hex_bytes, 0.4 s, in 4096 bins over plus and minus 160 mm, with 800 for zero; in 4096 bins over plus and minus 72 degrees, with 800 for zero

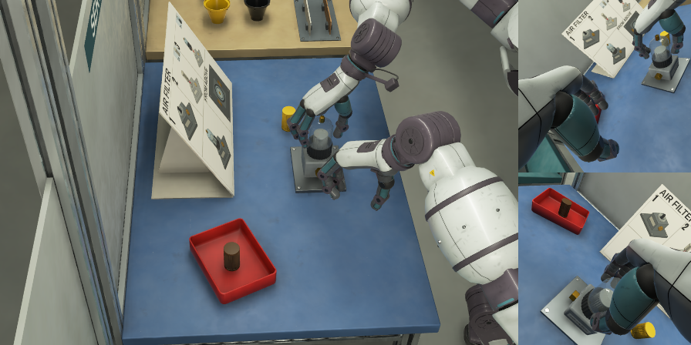R 156 1156 1265, 0 100 2, -96 1 -30, 60, tips 21 18 153, 30 99 155, 5 98 154. L 204 1064 994, 1 100 0, 87 -1 -50, 60, tips 21 -18 153, 30 -99 154, 6 -98 154. Camera 2126, 1 71 70, 100 -1 0

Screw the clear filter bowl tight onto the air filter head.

7F07EA8098058034C08747FE82D7FF8007CD8008007CF8018017FD8008008008007DF800800800800800800800800800
